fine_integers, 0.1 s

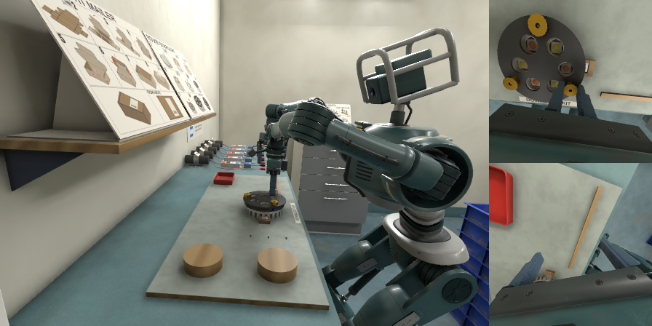R 396 -259 132, 0 0 -100, -87 -50 0, 110. L 396 -48 73, 0 1 -100, -11 -99 -1, 24. Base. Camera 455 828 392, 5 -97 -25, -100 -6 3
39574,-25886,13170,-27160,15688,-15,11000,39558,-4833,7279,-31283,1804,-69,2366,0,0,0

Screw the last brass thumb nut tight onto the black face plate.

39563,-25866,13163,-27162,15690,-13,11000,39568,-4842,7288,-30021,9045,-99,1499,-15,-5,0
